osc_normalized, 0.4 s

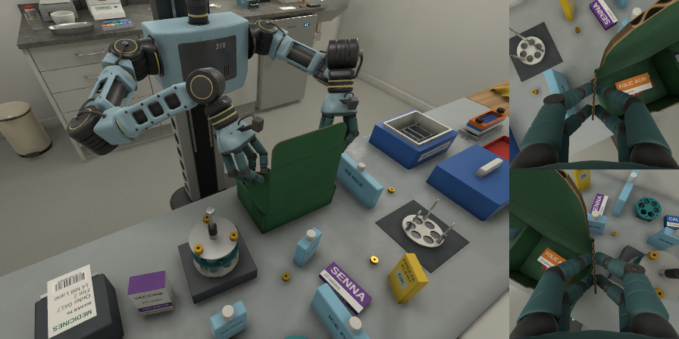R 579 -108 1005, 54 22 -81, 41 -91 3, 0, tips 18 -7 130, 19 7 131, -19 8 131, -19 -6 130. L 588 135 1006, 40 -18 -90, -46 -89 -3, 0, tips 18 7 130, 19 -6 131, -19 -8 131, -19 5 130. Base. Camera 942 -347 1430, -61 40 -68, 52 85 3

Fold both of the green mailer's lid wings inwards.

[-0.074, 0.060, -0.032, 0.049, -0.149, -0.414, 1.00, 0.000, 0.000, 0.000, 0.000, 0.000, 0.000, 0.000, 0.000, 0.000, 0.000, 0.000, 0.000, -0.079, -0.055, -0.027, -0.067, -0.138, 0.418, 0.99, 0.000, 0.000, 0.000, 0.000, 0.000, 0.000, 0.000, 0.000, 0.000, 0.000, 0.000, 0.000, 0.000, 0.000, 0.000]
